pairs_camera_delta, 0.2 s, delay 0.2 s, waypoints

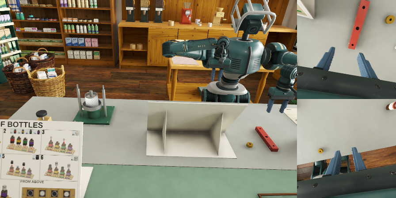R 391 -117 1202, -3 88 48, -100 -3 0, 28. L 651 57 1064, -3 88 47, -100 -3 -1, 56. Base. Camera 688, 3 -88 -47

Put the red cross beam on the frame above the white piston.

R: position x=+0 y=+1 z=+1 rotation rx=-0.2 ry=+0.0 rz=+0.1 | L: position x=-21 y=+44 z=+1 rotation rx=-0.1 ry=-0.7 rz=-0.3 | base forward=+0 left=+0 turn_left=+0.0
